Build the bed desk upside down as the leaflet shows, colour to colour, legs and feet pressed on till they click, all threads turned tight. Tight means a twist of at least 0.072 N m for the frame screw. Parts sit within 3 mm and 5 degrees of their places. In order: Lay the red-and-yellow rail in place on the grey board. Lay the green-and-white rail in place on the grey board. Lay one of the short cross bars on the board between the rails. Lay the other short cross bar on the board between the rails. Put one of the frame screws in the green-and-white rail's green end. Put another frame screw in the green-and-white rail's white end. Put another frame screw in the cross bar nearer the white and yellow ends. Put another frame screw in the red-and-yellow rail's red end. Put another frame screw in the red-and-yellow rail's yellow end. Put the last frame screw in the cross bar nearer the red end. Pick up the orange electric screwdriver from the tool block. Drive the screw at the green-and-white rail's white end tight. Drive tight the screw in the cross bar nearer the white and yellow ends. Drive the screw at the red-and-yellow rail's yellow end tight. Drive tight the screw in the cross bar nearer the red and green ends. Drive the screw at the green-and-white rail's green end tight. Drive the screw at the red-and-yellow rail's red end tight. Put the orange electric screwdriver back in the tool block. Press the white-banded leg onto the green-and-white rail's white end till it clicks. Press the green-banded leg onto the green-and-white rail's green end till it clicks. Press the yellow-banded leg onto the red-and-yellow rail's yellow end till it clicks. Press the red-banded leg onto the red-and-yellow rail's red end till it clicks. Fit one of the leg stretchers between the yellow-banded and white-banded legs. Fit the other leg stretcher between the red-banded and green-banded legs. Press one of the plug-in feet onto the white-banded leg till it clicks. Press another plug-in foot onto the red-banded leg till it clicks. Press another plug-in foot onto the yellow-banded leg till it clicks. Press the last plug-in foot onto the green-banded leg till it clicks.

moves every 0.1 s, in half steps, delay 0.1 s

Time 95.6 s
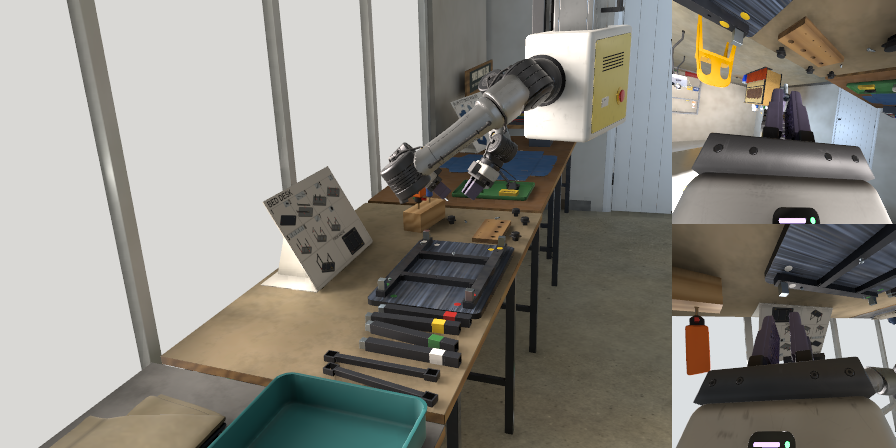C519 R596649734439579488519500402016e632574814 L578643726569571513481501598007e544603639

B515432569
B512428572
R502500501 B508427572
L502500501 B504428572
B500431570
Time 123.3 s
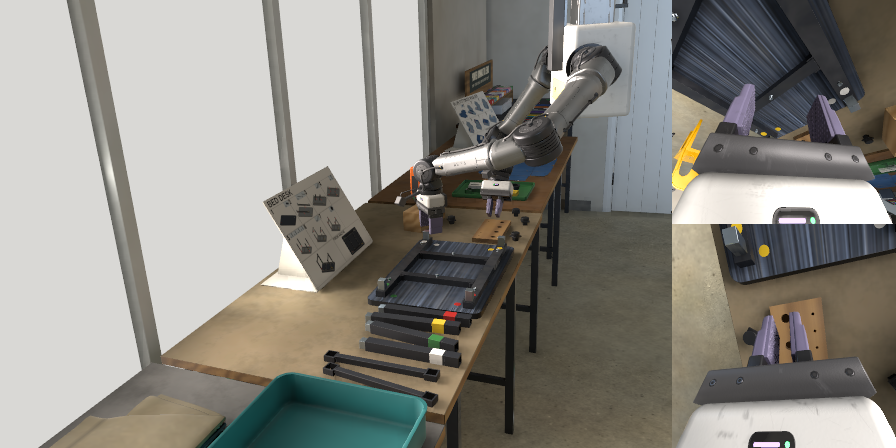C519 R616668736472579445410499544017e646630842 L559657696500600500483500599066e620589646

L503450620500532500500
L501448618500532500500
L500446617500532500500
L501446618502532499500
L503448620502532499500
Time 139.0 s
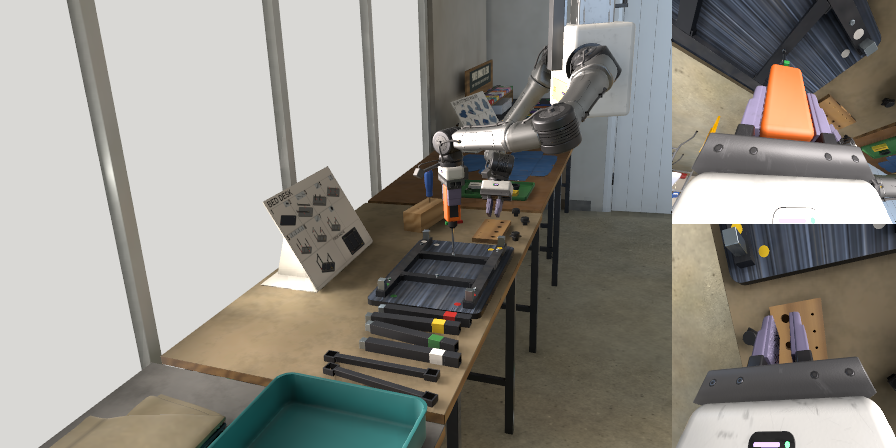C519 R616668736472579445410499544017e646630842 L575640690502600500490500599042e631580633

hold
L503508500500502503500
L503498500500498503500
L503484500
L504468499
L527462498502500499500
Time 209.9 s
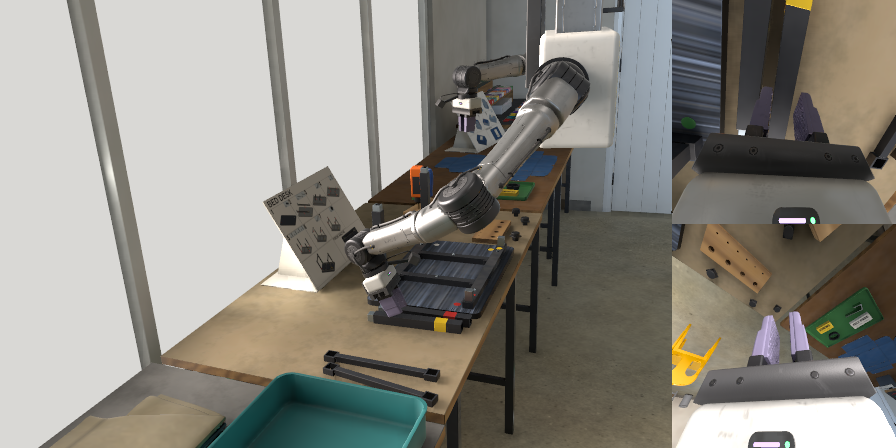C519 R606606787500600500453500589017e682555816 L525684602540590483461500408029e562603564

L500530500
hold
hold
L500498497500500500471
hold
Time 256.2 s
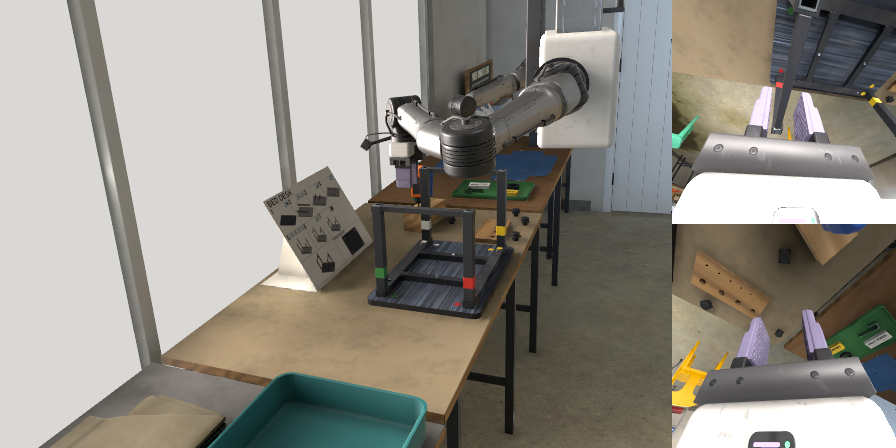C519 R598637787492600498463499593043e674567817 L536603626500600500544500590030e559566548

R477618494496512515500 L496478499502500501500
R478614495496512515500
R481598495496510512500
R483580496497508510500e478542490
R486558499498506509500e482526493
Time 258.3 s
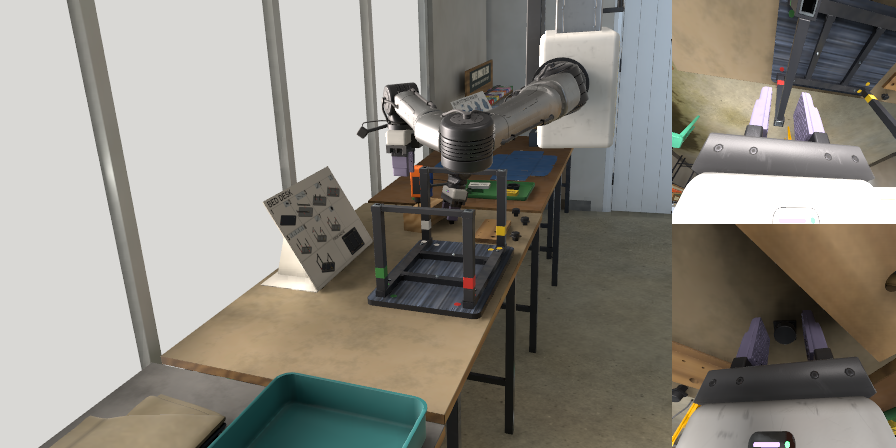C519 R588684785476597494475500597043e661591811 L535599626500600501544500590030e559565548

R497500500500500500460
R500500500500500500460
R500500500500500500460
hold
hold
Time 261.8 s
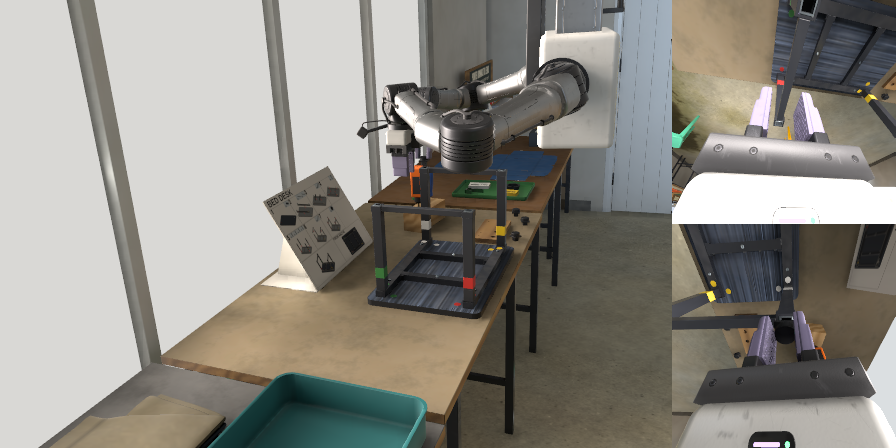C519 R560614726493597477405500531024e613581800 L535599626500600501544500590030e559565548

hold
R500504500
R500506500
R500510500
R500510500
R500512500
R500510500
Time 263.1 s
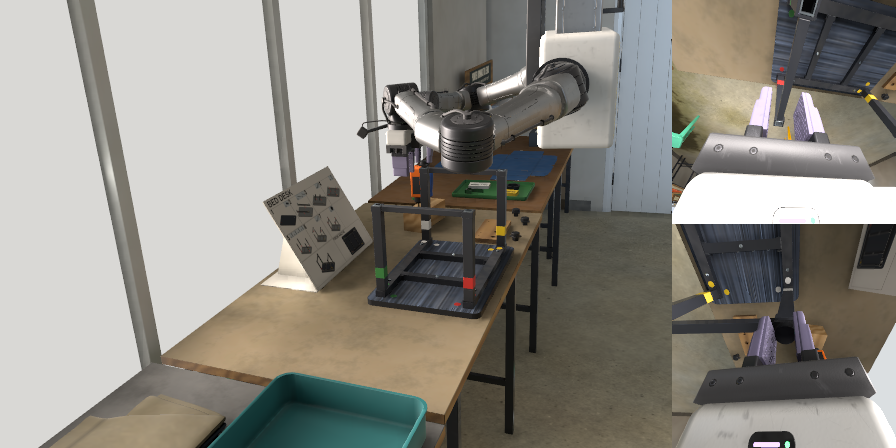C519 R560617726493597477405500531024e614582800 L535599626500600501544500590030e559565548

R501522498
R501522498500500500500
R501528498
R501534498
R501536498
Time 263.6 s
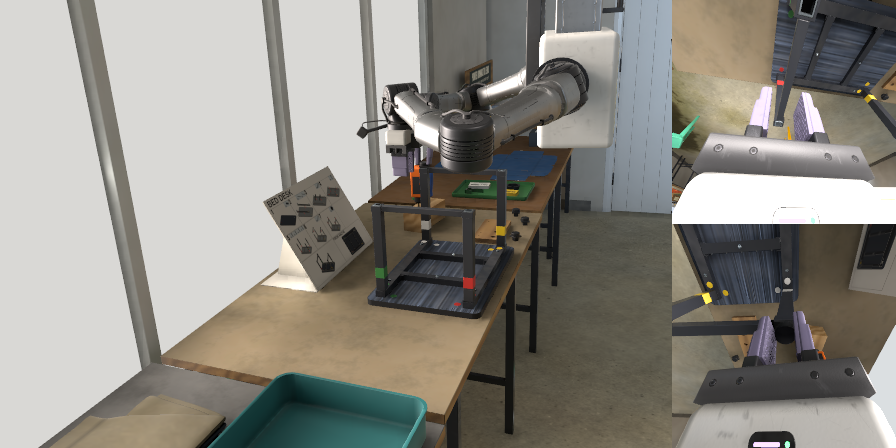C519 R560619726492597477405500531024e614583800 L535599626499600501544500590030e559565548

hold
hold
R501524498e503504500
R501514498
R503504500
R502496501
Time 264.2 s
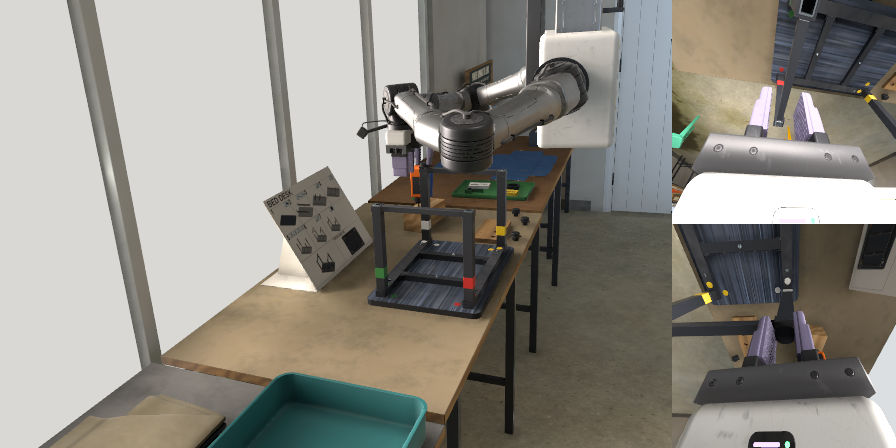C519 R560619726492597477405500531024e614582800 L535599626499600501544500590030e559565548

R500494500
hold
hold
R500496500500500500516
R500500500
hold
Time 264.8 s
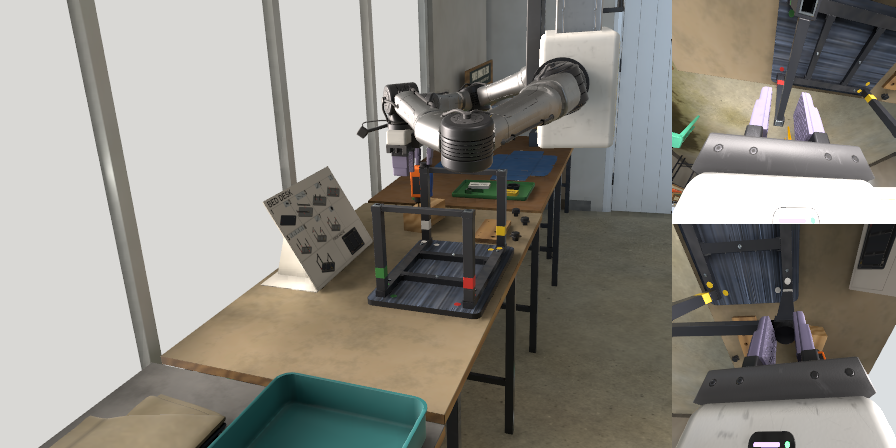C519 R560619726492597477405500531027e614582800 L535599626500600501544500590030e559565548

hold
hold
hold
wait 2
R500480500
R500456500
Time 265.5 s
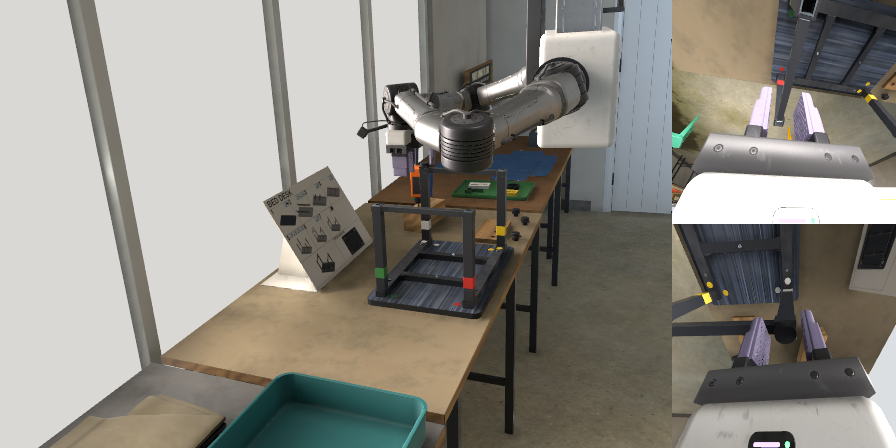C519 R560618726492597477405500531040e614582800 L535599626500600500544500590030e559565548

R500438500
R500436500
R500446500
R500460500
R500478500
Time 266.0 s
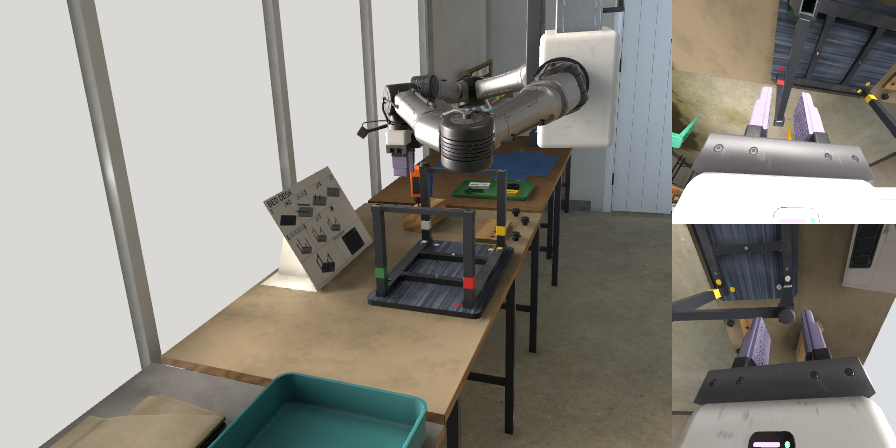C519 R560603726492597477405500531040e611575801 L535599626500600501544500590030e559565548

hold
hold
hold
B500498501
B499492504
B498482509
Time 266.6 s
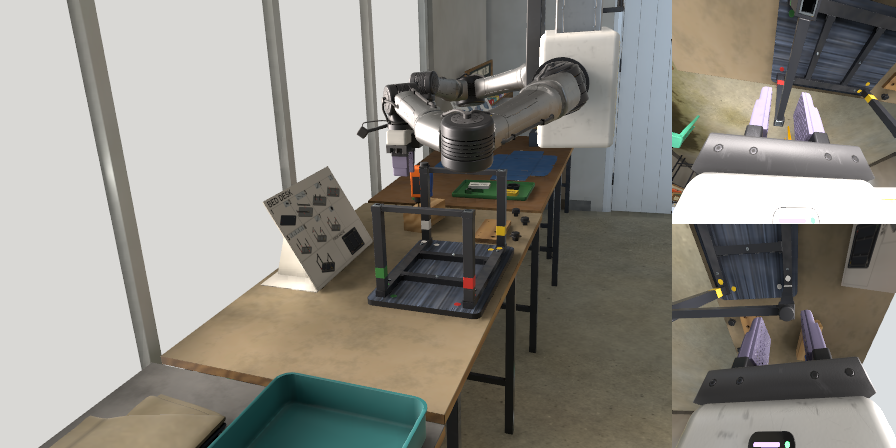C519 R560602727492597477405500531040e611575802 L535599626499600500543500590030e560565549

B497472514
R502500504 B495463519
B493454523
B491447527
B489441530
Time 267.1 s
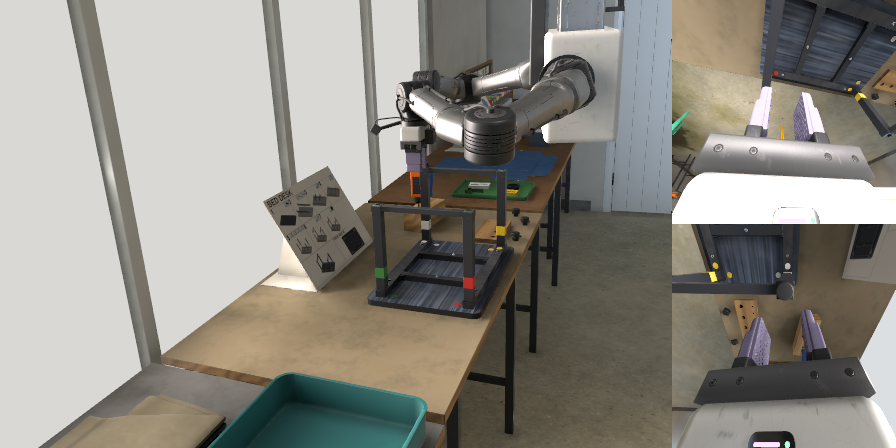C519 R565602738494597477403500524040e610575817 L547599636499600500537500593030e577565561

B487437532
B485433534
B482431536
B480430537
B479431536
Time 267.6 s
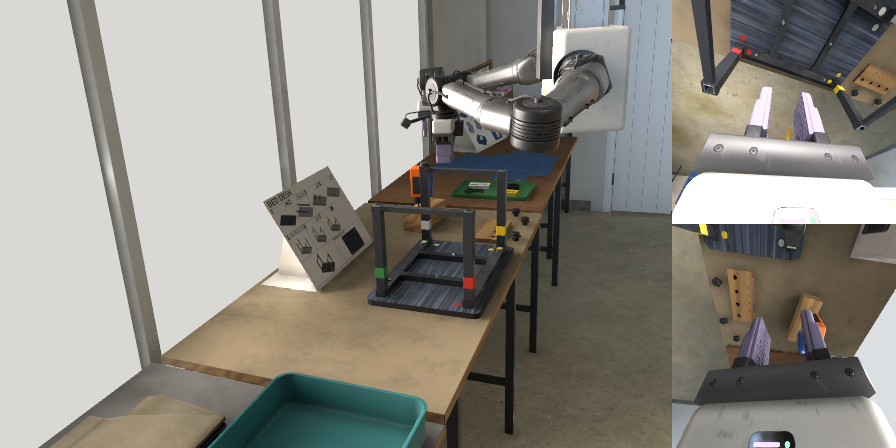C519 R574602758497597476401500512040e610575841 L570599654499600500525500597030e608565583

B478433535
B477437533
B477442531
B478448529
B479455525
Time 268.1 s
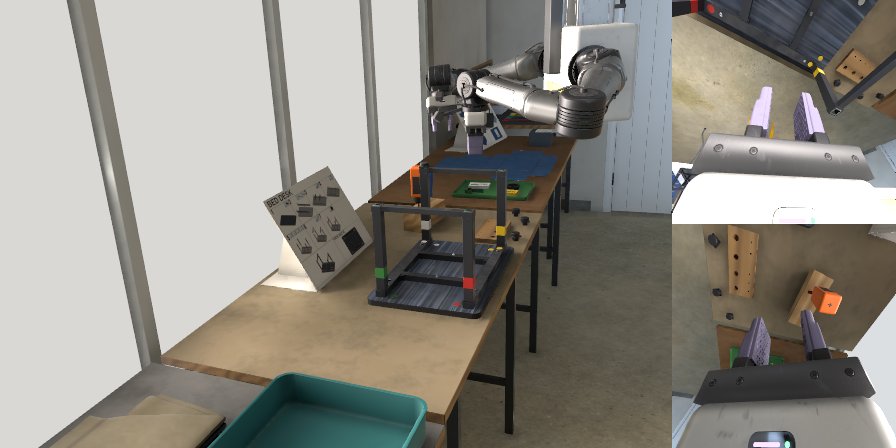C519 R585602776500597476400500500040e610575863 L592599673499600500513500599030e639565607

B482463521
B486471516
B490480512
B493488507
hold
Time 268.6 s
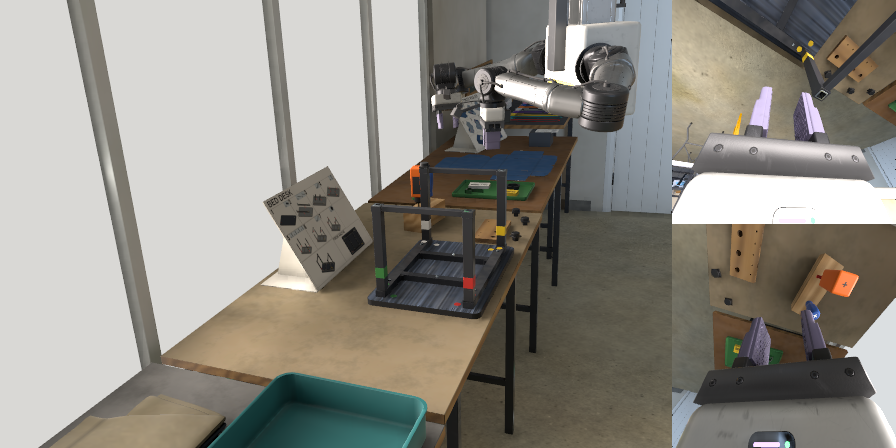C519 R590602784501597476400500495040e611575872 L603599682499600500508500600030e653565618

hold
hold
hold
hold
hold
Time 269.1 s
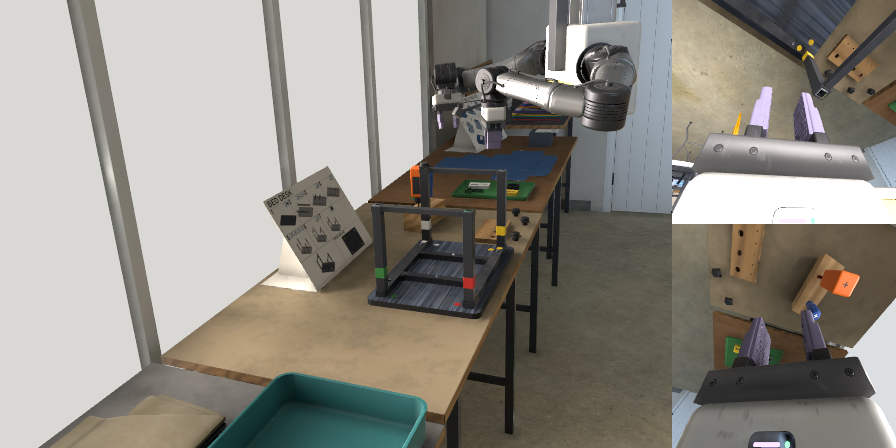C519 R590602784501597476400500495040e611575872 L603599681499600500508500600030e653565618

hold
hold
L506512527503502494512
L512526558506502490500
L519538589508502486500
L525546603510500485500
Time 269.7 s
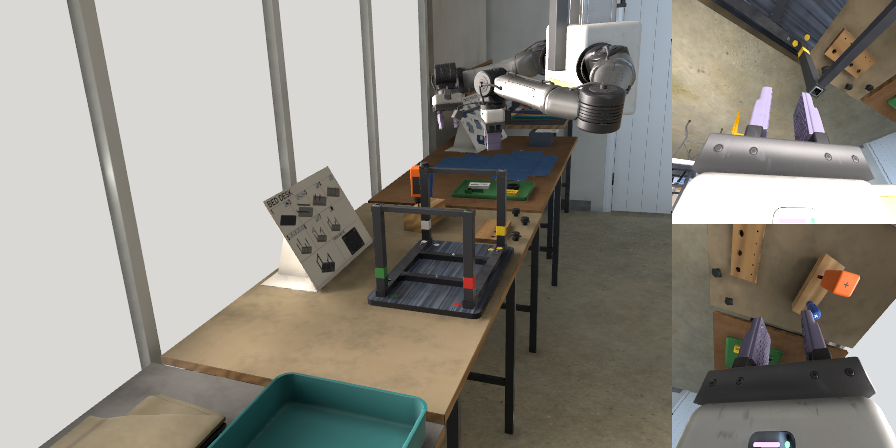C519 R590602784501597476400500495040e611575872 L605602689504600503509497600030e647569622

L529552610508498486500
L533558610506494490500
L536566606503490494500
L541572599502488496500
L546578589502486499500
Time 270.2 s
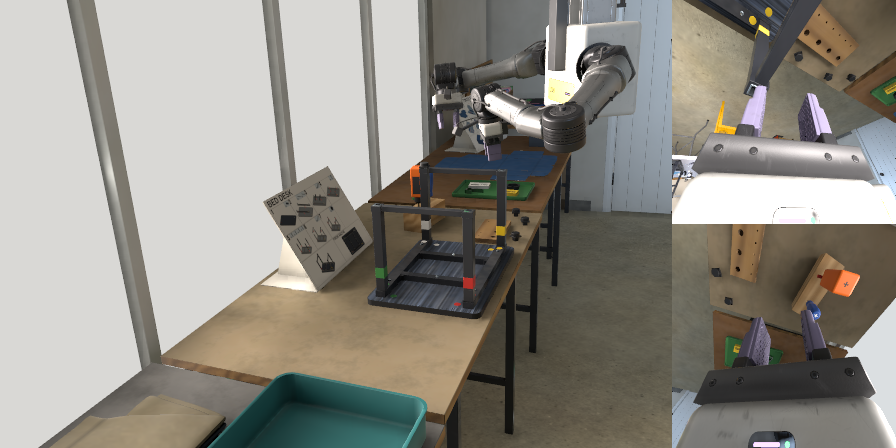C519 R590602784501597476400500495040e611575872 L613617717513599509503491600042e632584638

L552582579498482501500
L561584571497480502500
L570584566497478502500
L576582560498476501500
L580580555498474501500
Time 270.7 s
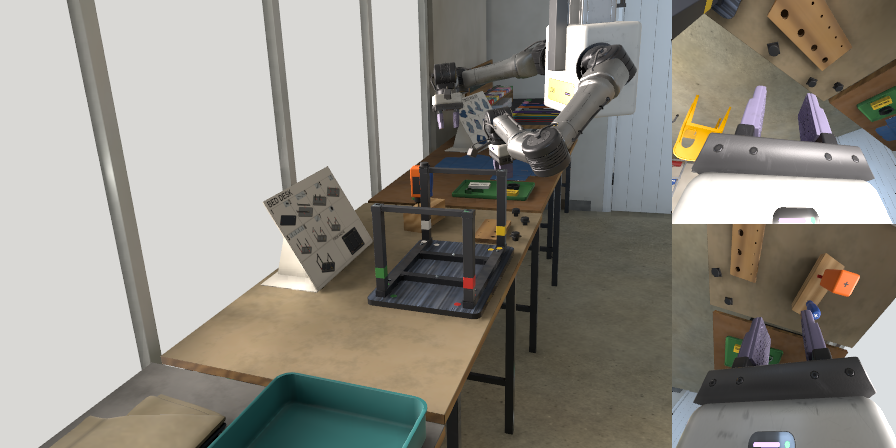C519 R590602784501597476400500495040e611575872 L628639736511599509486493599042e631604652

L581580557497474499500
L579582561498474497500
L567584568499472494500
L555584572499472491500
L537574573500476488500
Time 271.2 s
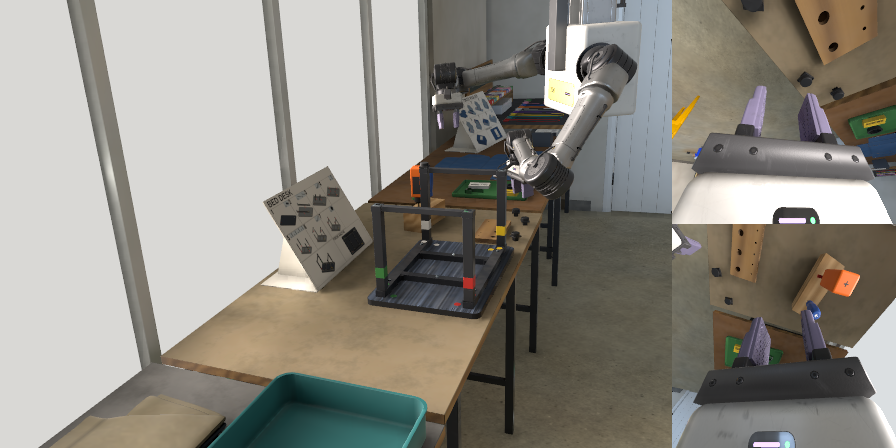C519 R590602784501597476400500495040e611575872 L647660752512599509463496593042e640623668

L520560567502480487500
L508542553503484489500
L502528536502488492500
L500518523500494496500
L499512514501496497500
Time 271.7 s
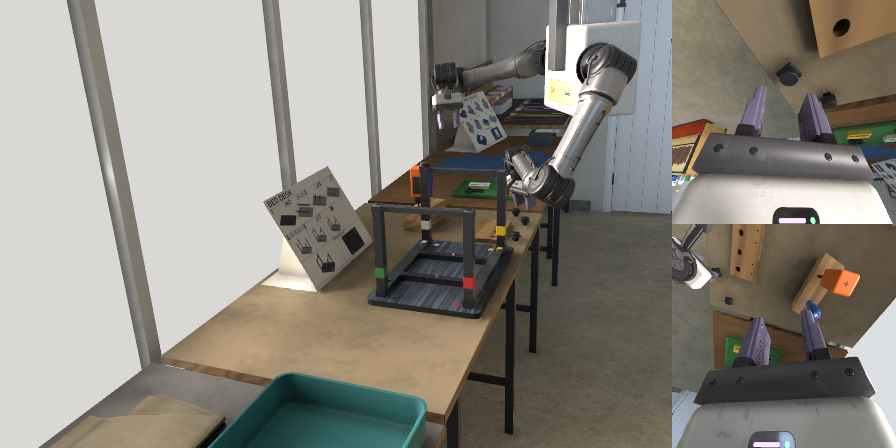C519 R590602784501597476400500495040e611575872 L651673766519597513449499586042e644630679

hold
hold
hold
L500500500
hold
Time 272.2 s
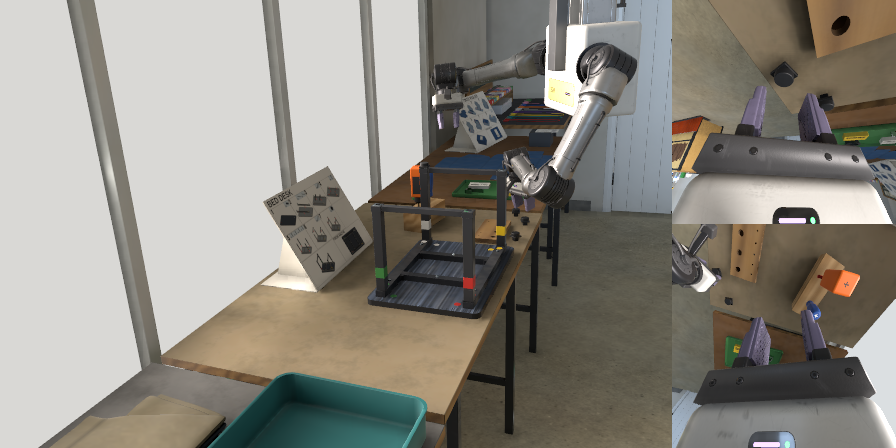C519 R590602784501597476400500495040e611575873 L651674768520597513448499585042e644631680

hold
L505522501499502498500
L512544505
L515552505499502498500
L512542505
L505524504
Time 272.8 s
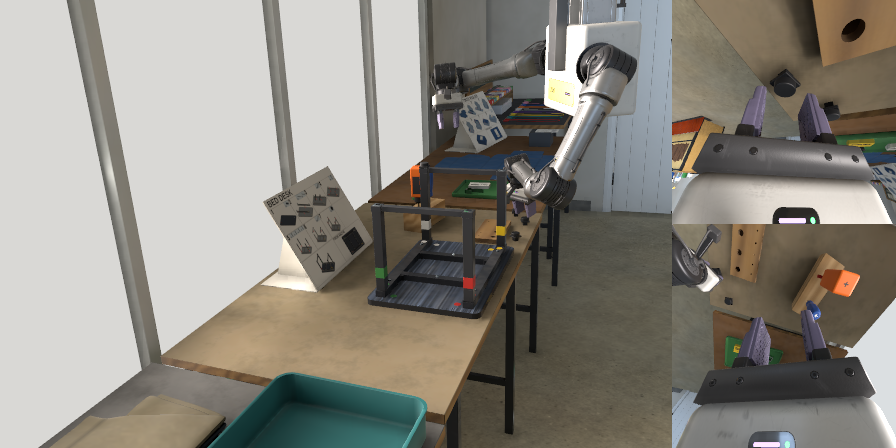C519 R590602784501597476400500495040e611575873 L654682769521597512449500586042e647633681

L501508502
hold
L500500500500500500460
L500500500500500500460
L500500500500500500460
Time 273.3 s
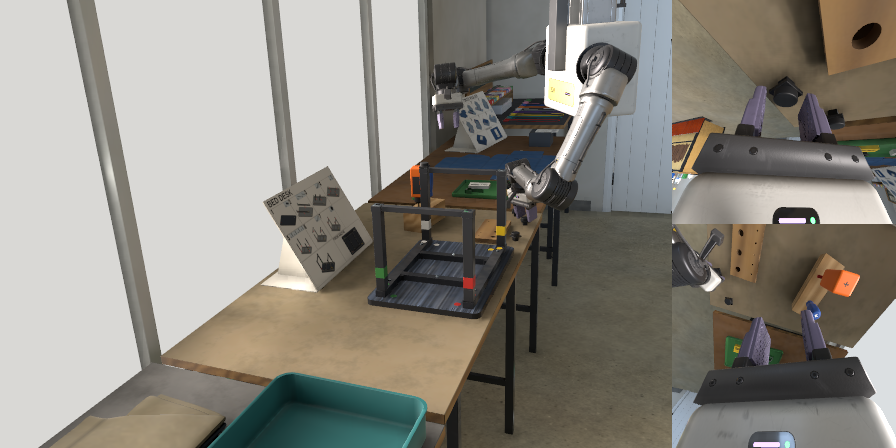C519 R590602784501597476400500495040e611575873 L654684769521597512449500586037e647633682

L500500500500500500463
hold
hold
hold
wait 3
L496474481498492501500
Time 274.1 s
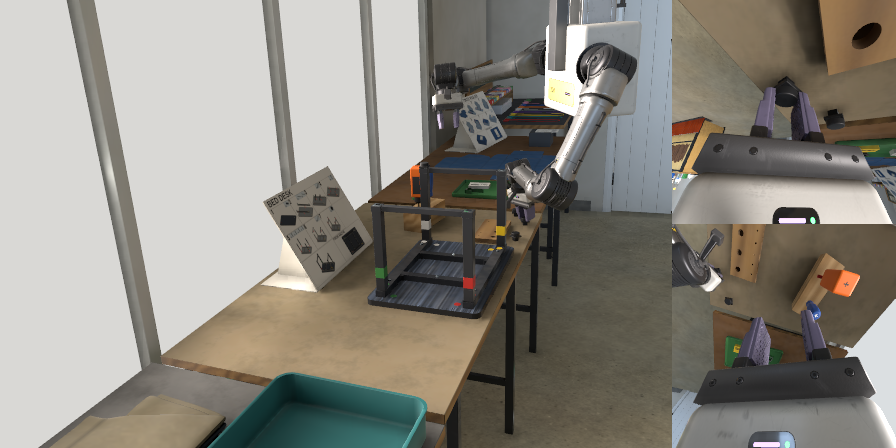C519 R590602784501597476400500495040e611575873 L654684769521597512449500586023e647633682

L493452456497482502500
L488456415493468504500
L484472384490456506500
L484480368489450504500
L485482366490448503500
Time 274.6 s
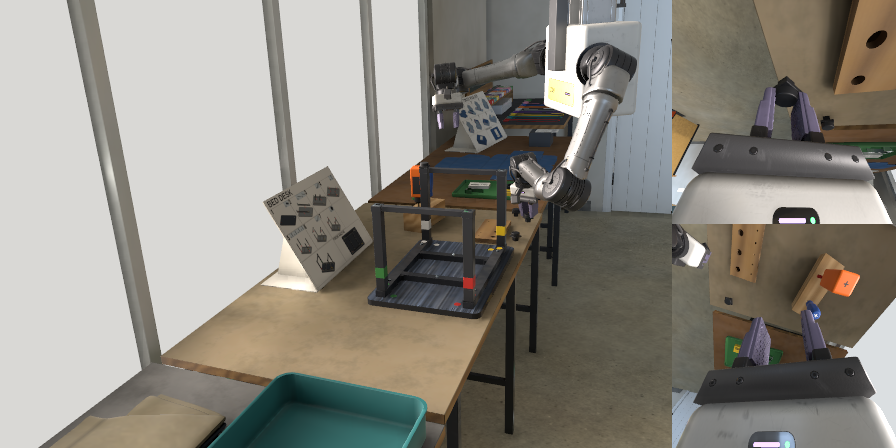C519 R590602784501597476400500495040e611575873 L651675747514598512426503567023e653627660

L482484368491448505500
L480480369491448505500
L475478372493450504500
L468474373495448503500
L460468375495448503500
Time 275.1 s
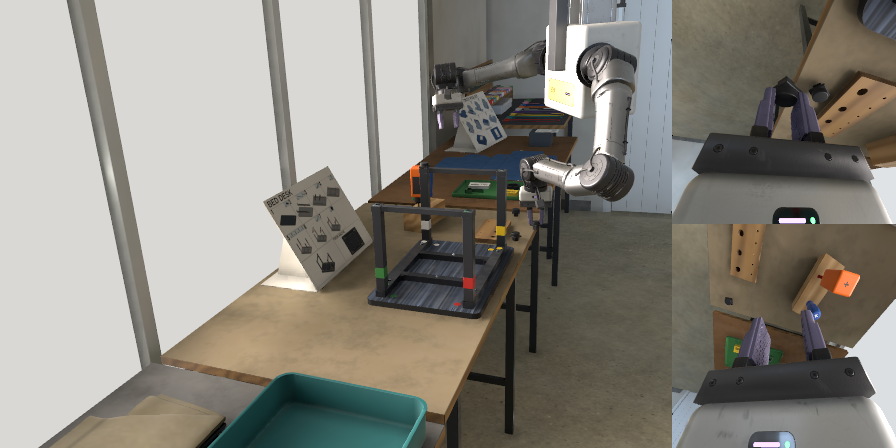C519 R590602784501597476400500495040e611575873 L645669713505599510403503526023e668610632

L456462380495448503500
L448458385495446503500
L442454388497446502500
L436450393498446504500
L431446399498446504500
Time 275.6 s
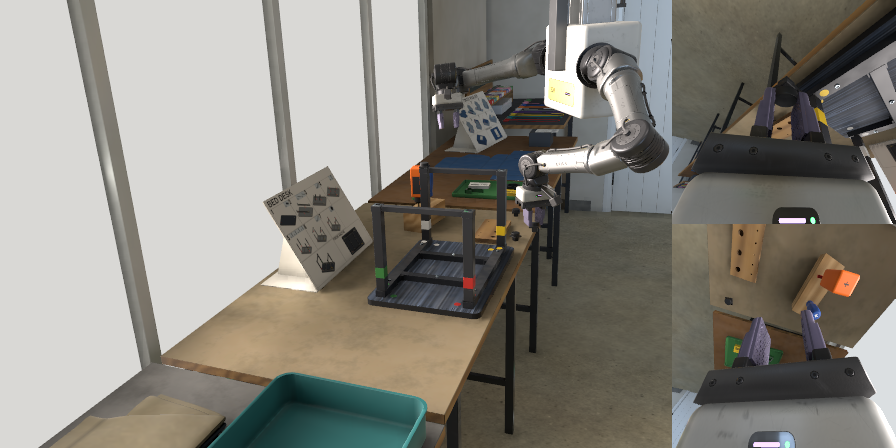C519 R590602784501597476400500495040e611575873 L631658683499600507402500478023e677587616

L426442404498446504500
L424438408499446505500
L421434411500444504500
L421432414500444504500
L418430418500446504500
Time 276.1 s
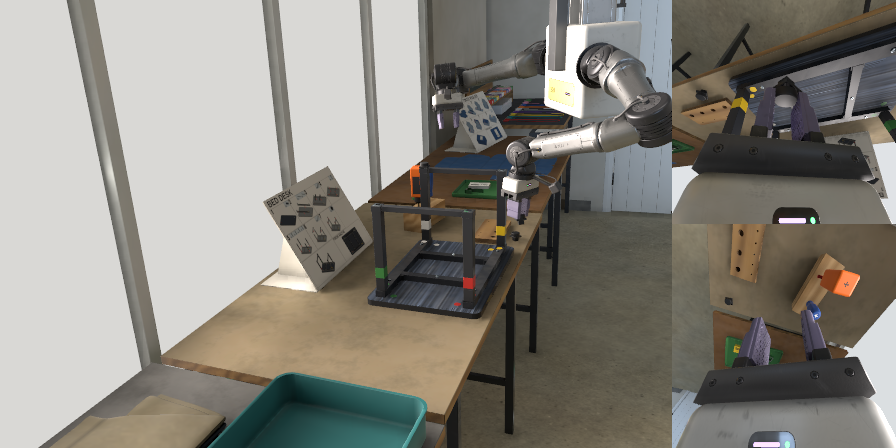C519 R590602784501597476400500495040e611575873 L612641659492600505425497434023e680573612

L420430421501446506500
L422428420501446506500
L423426418501444506500
L423428415502444508500
L423432415503444510500
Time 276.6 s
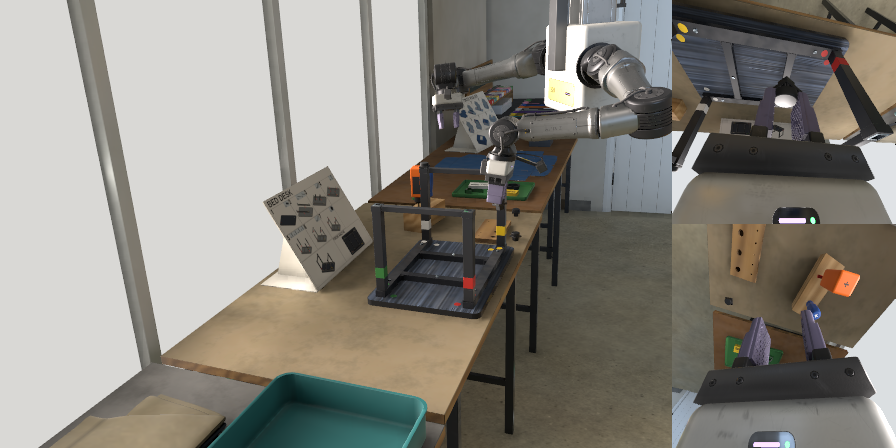C519 R590602784501597476400500495040e611575873 L591623638485599501466496406023e676570612

L423438410503446510500
L422444409503446510500
L428458415503448510500
L437474426503456510500
L456498447502470508500
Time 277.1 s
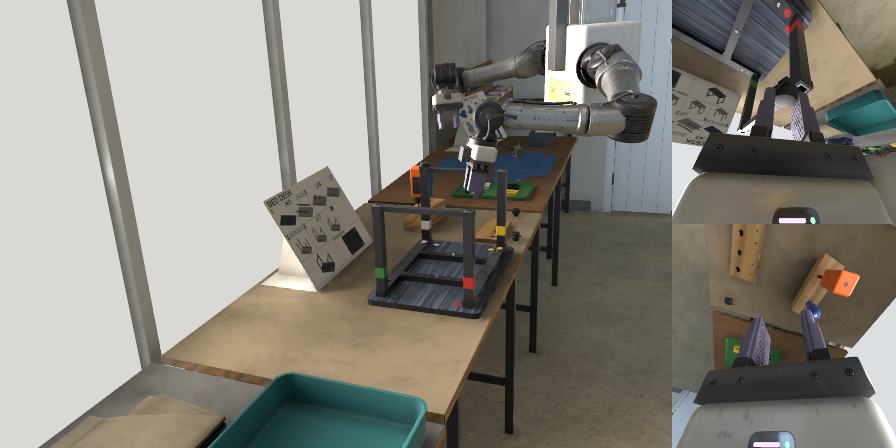C519 R590602784501597476400500495040e611575872 L573610616478598497512499401023e665573615

L475518468500482504500
L489526485499492503500
L495522496
L497512499
L500504500
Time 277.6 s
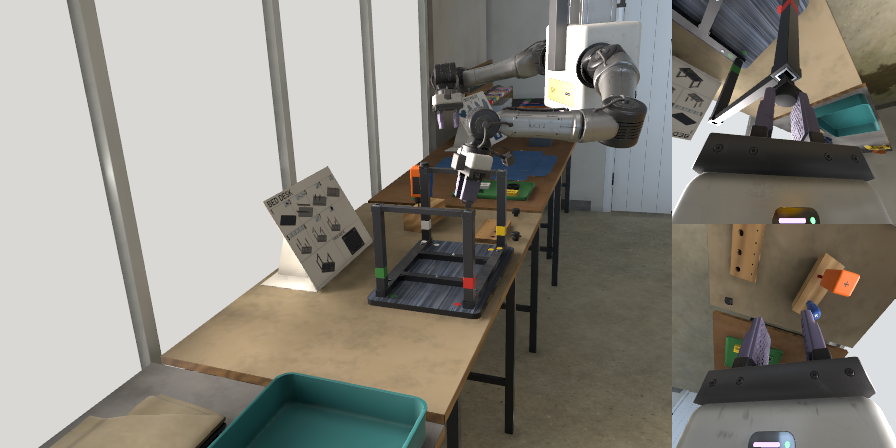C519 R590602784501597476400500495040e611575873 L569614612476597495520500402023e662575617

hold
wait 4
L501504502
L499506503
L499510503
L500510500e502496499
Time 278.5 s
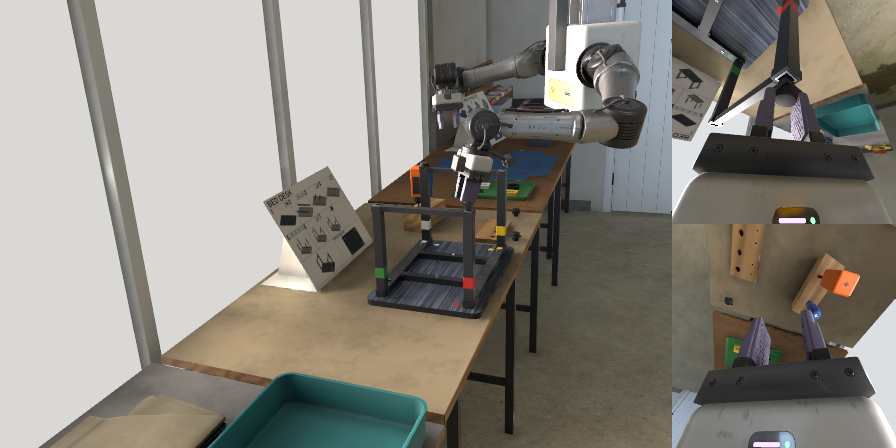C519 R590602784501597476400500495040e611575873 L569615612476597495520500402023e662575617

L500512500
L499510498
L500508500
hold
hold
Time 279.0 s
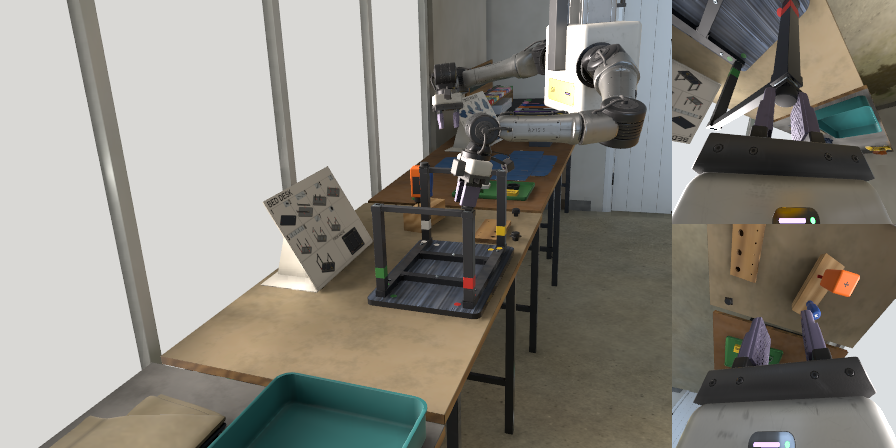C519 R590602784501597476400500495040e611575873 L569617612476597495520500402023e662575617

L500510500
L500518500
L500522500
L500522500
L500528500
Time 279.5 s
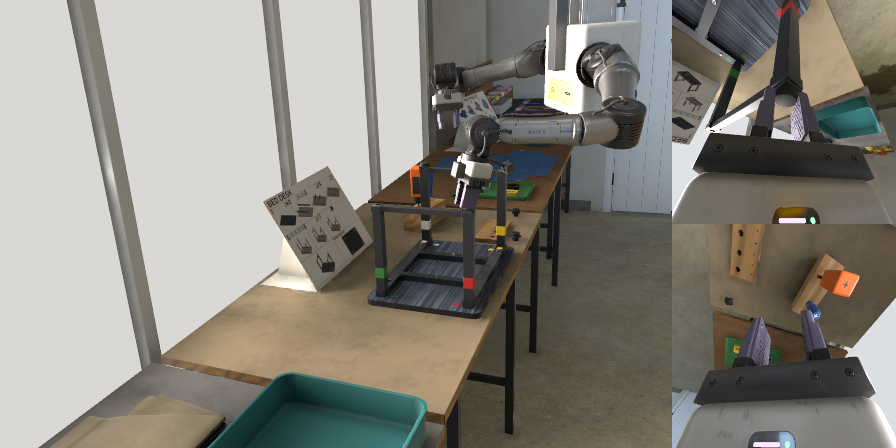C519 R590602784501597476400500495040e611575873 L569619612476597496520500402023e662576617

L498534501
L498536501
L498534501
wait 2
L500524500
L501514502
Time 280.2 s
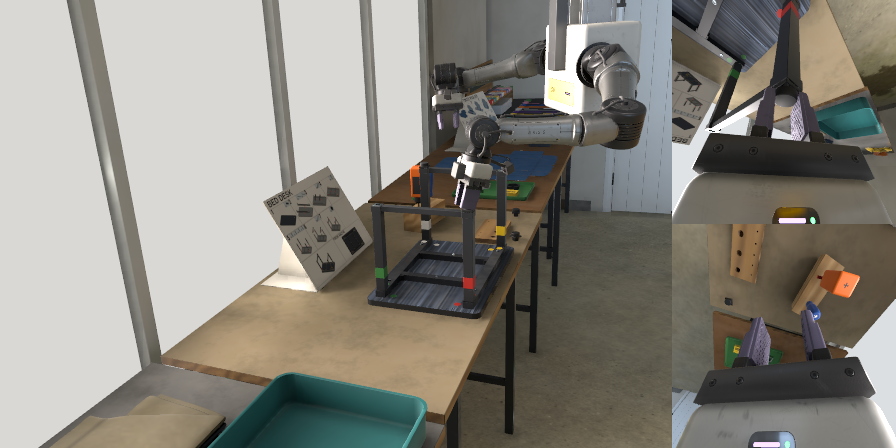C519 R590603784501597476400500495040e611575873 L569619612476597496520501402023e662576617

L501504502
L501496502
hold
L500494500
hold
hold
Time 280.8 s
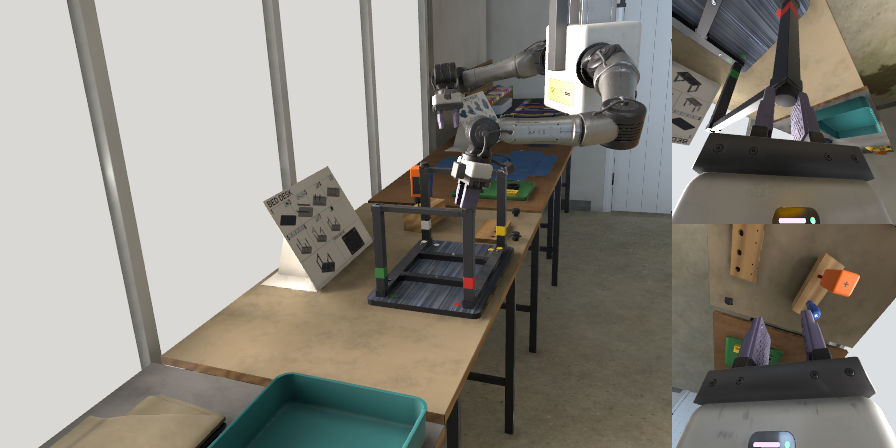C519 R590602784501597476400500495040e611575873 L569619612476597495520500402023e662576617

L500498500500500500517
L500500500
hold
hold
hold
hold
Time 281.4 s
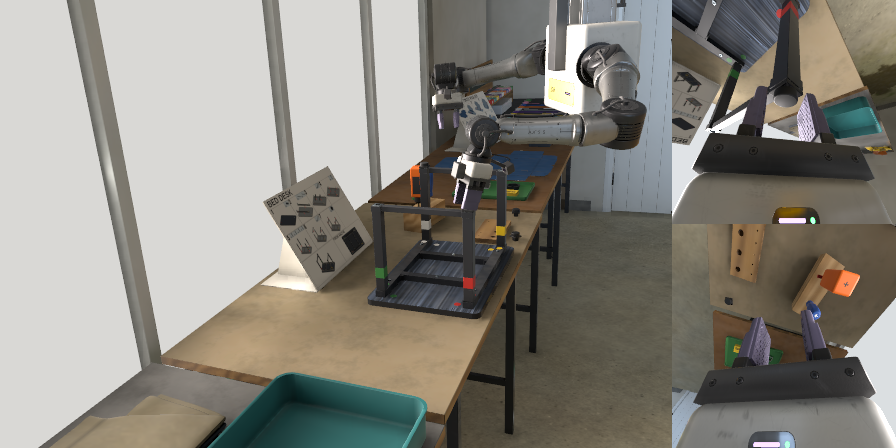C519 R590602784501597476400500495040e611575873 L569619612476597495520500402040e662576617

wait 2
L507474508500502500500
L515454519500506500503
L541470548499518498500
L564508579498528497500
L578540596497534495500
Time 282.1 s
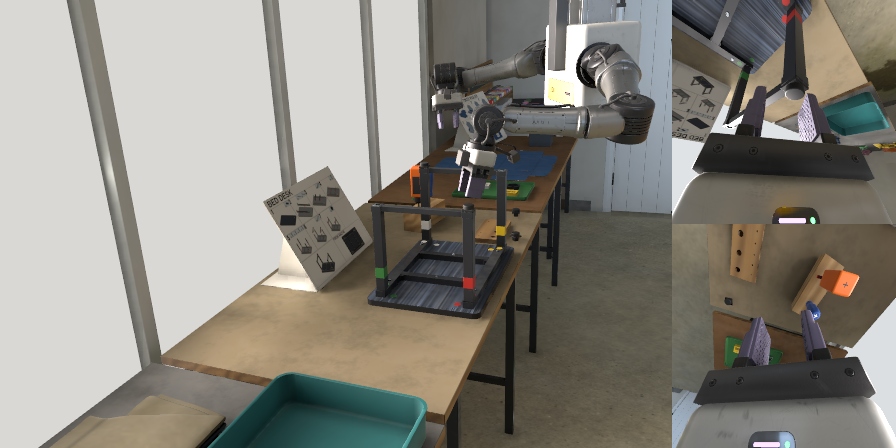C519 R590602784501597476400500495040e611575872 L577614621476597497509499400043e669572614

L577554599499534494500
L574564596501536495500
L571568595501536495500
L568572595502536496500
L568572595502536496500
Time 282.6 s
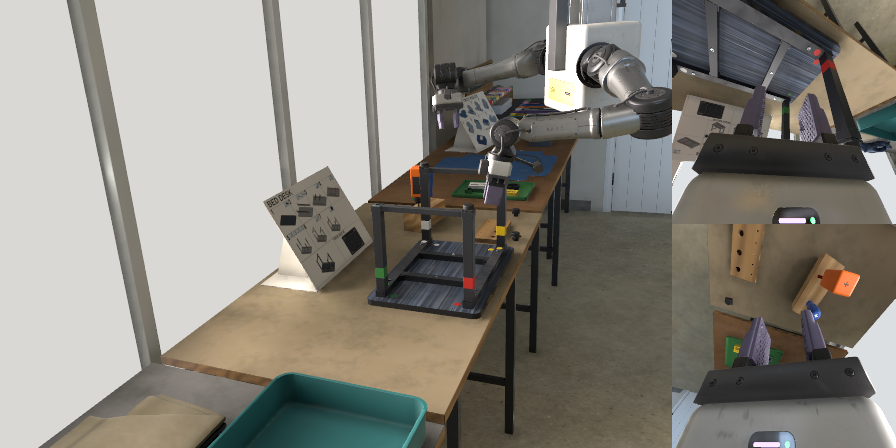C519 R590602784501597476400500495040e611575873 L596630646480598503477498403043e678571612

L570572594502536496500
L572570593502536496500
L571570591503536498500
L572568590504536500500e500530507
L576568588504536500500
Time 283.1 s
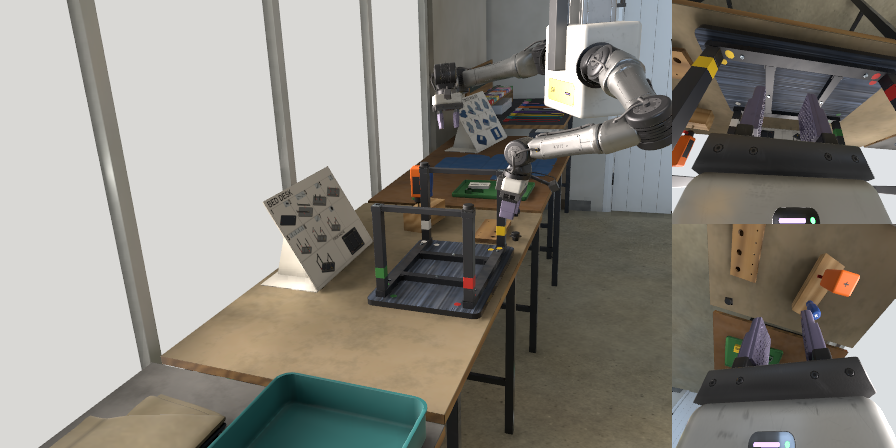C519 R590602784501597476400500495040e611575873 L614648669484598511448501415043e680578613

L577564590503536498500
L576562592503536498500
L570560598504536500500
L561554606504536502500
L550548612504536502500
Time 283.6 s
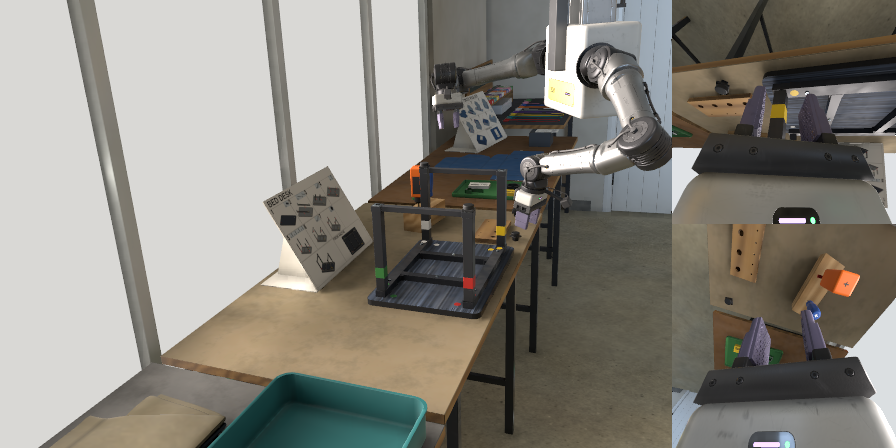C519 R590602784501597476400500495040e611575872 L632664694489598518423503436043e678594619

L535542621502538503500
L518536623502538503500
L502528616502534503500
L490522598500530504500
L486514572499522503500
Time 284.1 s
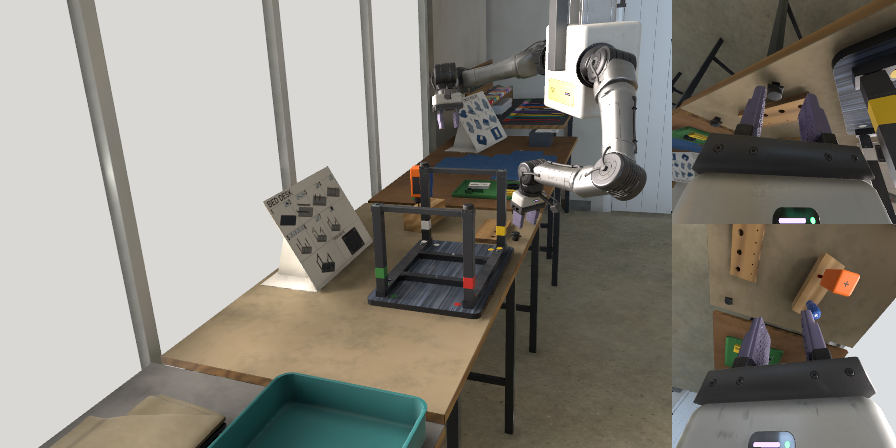C519 R590602784501597476400500495040e611575872 L636672724492597523407501463043e669616637

L488508548501514502500
L492504530501508502500
L494504517500506500500
L496502509
hold
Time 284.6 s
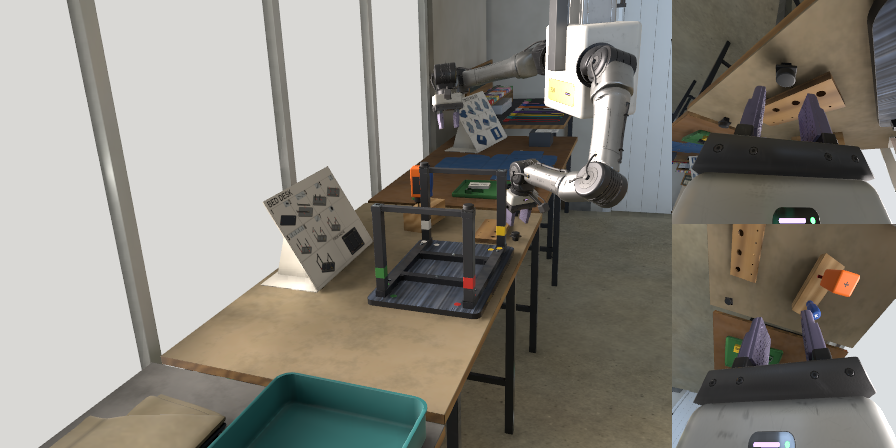C519 R590602784501597476400500495040e611575872 L634674732493597523404500471043e664621644

hold
hold
hold
L500522504
L499544510500498500500
